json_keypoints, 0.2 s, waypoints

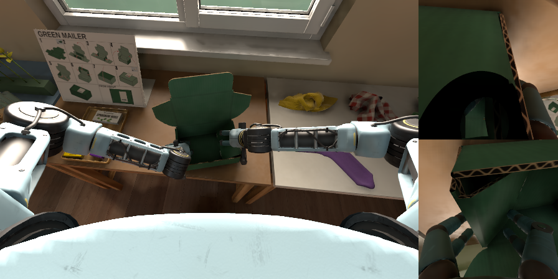R 449 -90 840, 50 23 -83, -15 97 18, 59, tips 18 -36 131, 19 39 131, -19 36 131, -19 -35 131. L 414 122 812, 60 14 -79, -22 98 0, 13, tips 18 14 129, 19 -15 128, -19 -11 130, -19 11 130. Base. Head 0 62. Camera 116 -1 1445, 47 0 -88, 0 -100 0
{"right": {"points": [388.5, -117.2, 940.6, 454.5, -127.8, 833.4, 442.8, -51.3, 847.5], "thumb": [18.3, -35.8, 131.0], "index": [18.6, 39.1, 131.2], "middle": [-18.6, 35.5, 130.9], "ring": [-18.6, -35.3, 130.9]}, "left": {"points": [341.5, 105.8, 906.6, 410.1, 138.2, 812.2, 417.2, 106.1, 812.1], "thumb": [18.1, 13.8, 128.6], "index": [18.6, -15.3, 128.2], "middle": [-18.6, -10.5, 129.9], "ring": [-18.6, 10.7, 129.5]}, "base": [0.0, 0.0, 0.000], "head": [0.002, 1.082]}

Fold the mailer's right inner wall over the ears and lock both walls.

{"right": {"points": [389.2, -117.2, 939.6, 454.9, -126.5, 832.9, 443.8, -53.8, 845.9], "thumb": [18.3, -35.6, 131.0], "index": [18.6, 35.7, 131.2], "middle": [-18.6, 36.0, 130.5], "ring": [-18.6, -35.6, 131.0]}, "left": {"points": [340.6, 106.8, 900.8, 412.5, 139.0, 808.8, 419.3, 107.5, 808.8], "thumb": [18.7, 12.9, 128.3], "index": [18.6, -14.8, 128.3], "middle": [-18.6, -0.9, 125.6], "ring": [-18.6, 0.6, 125.4]}, "base": [0.0, -0.1, 0.000], "head": [0.000, 1.081]}
